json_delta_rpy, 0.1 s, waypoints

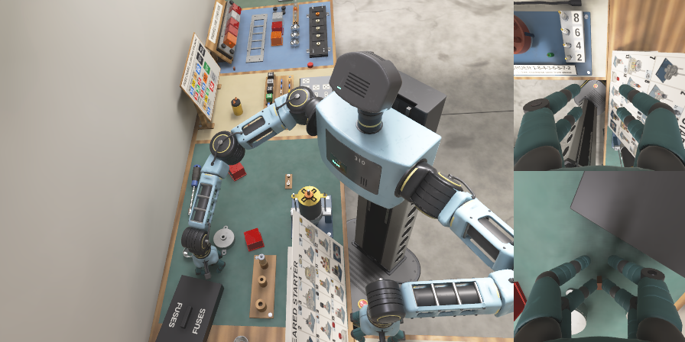R 569 -224 803, 1 0 -100, 90 -44 1, 22, tips 19 -19 131, 19 19 131, -19 9 129, -19 -9 128. L 396 329 1079, 0 -1 -100, 71 -71 0, 50, tips 19 33 131, 19 -33 132, -19 -33 131, -19 34 131. Base. Camera 660 450 2124, -29 -53 -80, -75 64 -16

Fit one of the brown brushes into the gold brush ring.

{"right": {"position": {"x": -2.0, "y": 0.6, "z": 51.6}, "rotation": {"roll": 0.1, "pitch": 0.3, "yaw": -0.8}, "grip": 0.20, "thumb": {"thumb_x": 0.0, "thumb_y": -0.2, "thumb_z": 0.1}, "index": {"index_x": 0.0, "index_y": 0.4, "index_z": 0.1}, "middle": {"middle_x": 0.0, "middle_y": -21.7, "middle_z": -12.8}, "ring": {"ring_x": 0.0, "ring_y": 21.8, "ring_z": -12.8}}, "left": {"position": {"x": 0.0, "y": 0.4, "z": -0.1}, "rotation": {"roll": -0.1, "pitch": -0.2, "yaw": 0.0}, "thumb": {"thumb_x": 0.1, "thumb_y": 0.8, "thumb_z": -0.5}, "index": {"index_x": 0.0, "index_y": 0.1, "index_z": 0.1}, "middle": {"middle_x": 0.0, "middle_y": -0.2, "middle_z": -0.5}, "ring": {"ring_x": 0.0, "ring_y": -0.1, "ring_z": -0.6}}, "base": {"forward": -0.4, "left": -0.2, "turn_left": 0.0}}
